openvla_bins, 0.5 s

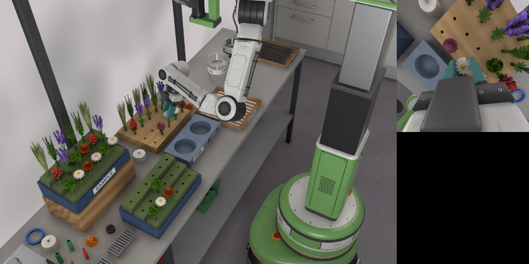R -140 -85 1975, -26 80 55, -48 -60 64, 35. Base. Camera 2192, -5 -71 -70

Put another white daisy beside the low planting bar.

154 154 53 128 113 114 88 128 128 128
